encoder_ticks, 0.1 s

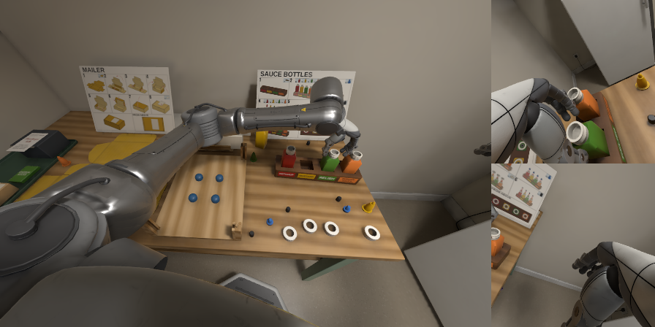R joints 52 105 -42 107 -87 59 -155, 538 -439 247, 0 0 -100, 100 0 0, 104, tips 9 -10 133, 25 112 135, 6 113 135, -11 113 131. L joints 72 23 -60 99 61 -69 26, 624 -139 121, 0 0 -100, -49 87 0, 55, tips 13 -15 134, 26 -85 136, 6 -86 135, -11 -44 69. Torso joints 694. Base. Camera 129 23 531, 62 22 -75, 33 -94 0
2637,3242,1569,3271,1059,2724,281,104,9,-10,133,25,112,135,6,113,135,-11,113,131,2872,2311,1370,3179,2741,1262,2344,55,13,-15,134,26,-85,136,6,-86,135,-11,-44,69,694,0,0,2048

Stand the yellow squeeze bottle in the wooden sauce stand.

2637,3243,1569,3271,1059,2723,281,104,9,-10,133,25,112,135,7,113,135,-11,113,131,2878,2315,1375,3182,2749,1256,2343,54,13,-16,134,25,-85,136,6,-87,135,-11,-43,71,694,0,0,2048
